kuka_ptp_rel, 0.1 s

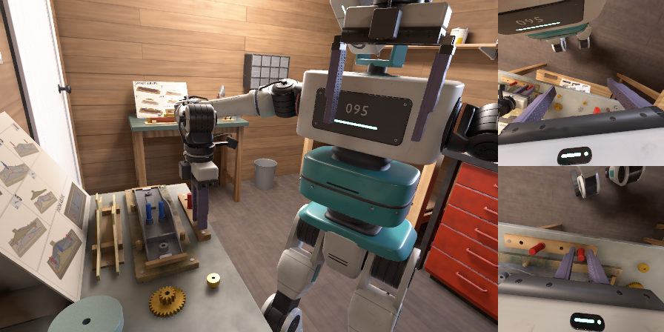R joints 63 60 -63 124 80 -99 84, 372 -256 35, 0 0 -100, 41 91 0, 31. L joints 142 27 -94 104 140 -97 80, 295 75 336, 0 0 -100, 0 100 0, 128. Torso joints 334. Base. Camera 762 204 422, -73 -58 -36, -64 76 6

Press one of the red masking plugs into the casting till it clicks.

R: PTP_REL {A1 -0.04, A2 0.08, A3 -0.01, A4 -0.01, A5 -0.03, A6 0.07, A7 -0.08}
